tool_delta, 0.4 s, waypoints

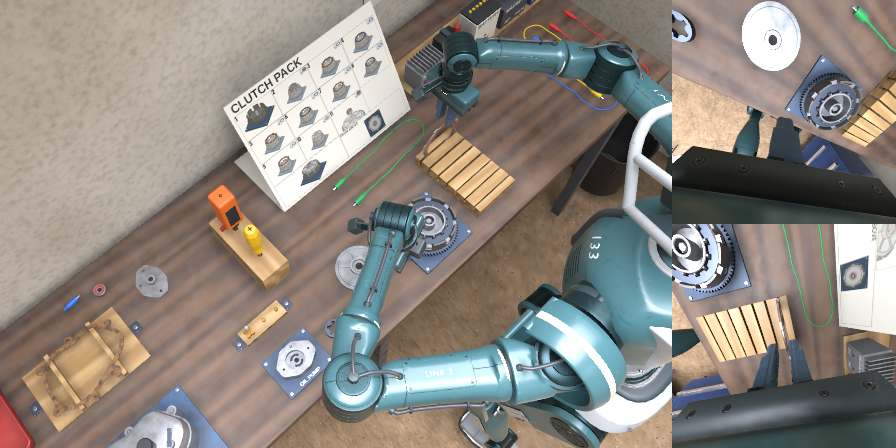R 197 1170 819, -2 100 0, -67 -1 74, 16. L 96 1183 496, 16 98 12, 47 -18 86, 0. Base. Camera 1328, -3 90 43, 100 4 0

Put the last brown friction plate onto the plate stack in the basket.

R498500538499500500500 L500500500500500500501
